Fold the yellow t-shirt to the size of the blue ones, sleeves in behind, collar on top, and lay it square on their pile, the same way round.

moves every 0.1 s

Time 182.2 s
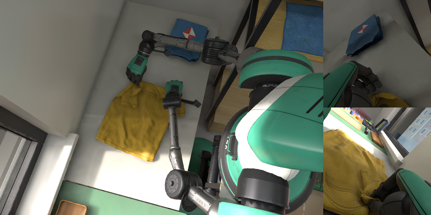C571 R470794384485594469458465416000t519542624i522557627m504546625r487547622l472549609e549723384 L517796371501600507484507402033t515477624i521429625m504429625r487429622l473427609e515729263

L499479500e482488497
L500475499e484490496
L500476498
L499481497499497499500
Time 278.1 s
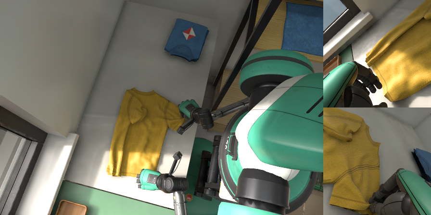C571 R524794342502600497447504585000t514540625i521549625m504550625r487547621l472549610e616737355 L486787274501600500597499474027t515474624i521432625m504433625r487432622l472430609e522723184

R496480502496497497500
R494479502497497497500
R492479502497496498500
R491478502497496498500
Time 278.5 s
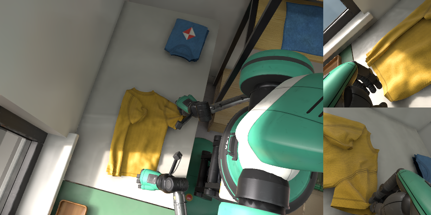C571 R521785343506599492443510582000t514540625i521549625m504550625r487547621l472549610e614738356 L486787274501600500597499474027t515474624i521432625m504433625r487432622l472430609e522723184

R490479502498495498500
R487479502498495499500
R486480503498495499500
R486482503498496498500
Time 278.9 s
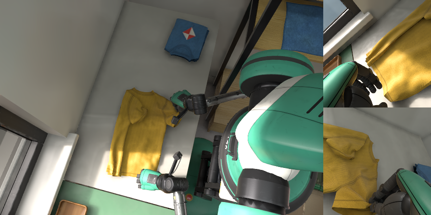C571 R516776344509599490437514577000t514541625i521549625m504550626r487547621l472549610e609740358 L486787274501600500597499474027t515474624i521432625m504433625r487432622l472430609e522723184

R485484503498496498500e480507505
R485485503498496499500
R486487503499496499500
R488489503499497499500
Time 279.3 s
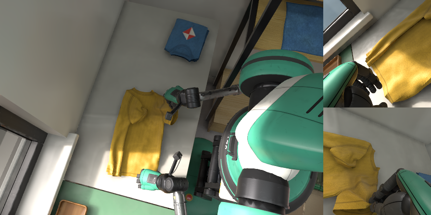C571 R510770346511599488433516573000t514541625i521549625m504550626r487547621l472549610e600743359 L486787274501600500597499474027t515474624i521432625m504433625r487432622l472430609e522723184

R493494502
hold
hold
hold
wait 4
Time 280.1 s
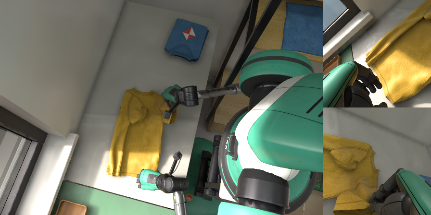C571 R509769346512599488433517572000t514541625i521549625m504550626r487547621l472549610e598743359 L486787274501600500597499474027t515474624i521432625m504433625r487432622l472430609e522723184

L501503502
L502508503
L502511504
L502512505
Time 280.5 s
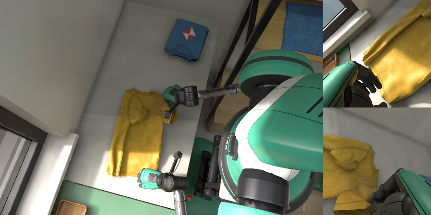C571 R509769346512599488433517572000t514541625i521549625m504550626r487547621l472549610e598743359 L487790276501600500597499474027t515474624i521432625m504433625r487432622l472430609e522724185

L503512505e499505506
L503512504
L501511504
L502510503
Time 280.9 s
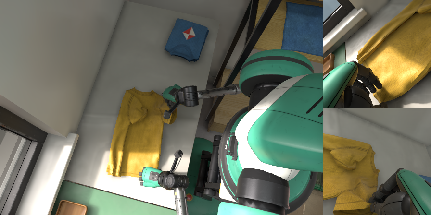C571 R509769346512599488433517572000t514541625i521549625m504550626r487547621l472549610e598743359 L487796278501600500597499474027t515474624i521432625m504433625r487432622l472430609e522727188

hold
L500501501
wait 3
L500500500
L500501500
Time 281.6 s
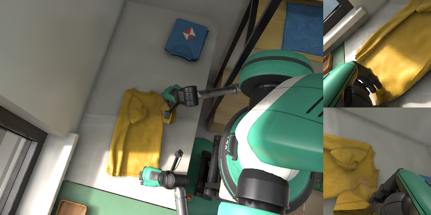C571 R509769346512599488433517572000t514541625i521549625m504550626r487547621l472549610e598743359 L488797278501600500597499474027t515474624i521432625m504433625r487432622l472430609e522727189

L500502500
L500502500
L501502500
L501502500
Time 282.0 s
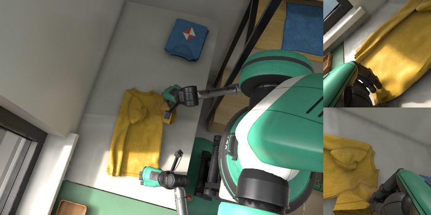C571 R509769346512599488433517572000t514541625i521549625m504550626r487547621l472549610e598743359 L488798278501600500597499474027t515474624i521432625m504433625r487432622l472430609e523728189

L500502500
L500502500
L500502499
L500502499
